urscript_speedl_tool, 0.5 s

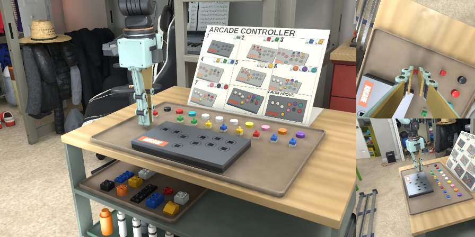R -113 379 1003, 0 100 0, 35 0 94, 14. Camera 418, -1 36 93, 100 4 0

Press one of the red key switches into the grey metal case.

speedl(in_tool([-0.012, -0.008, -0.054, 0.00, 0.00, 0.07]), a=5)
rq_move(255)
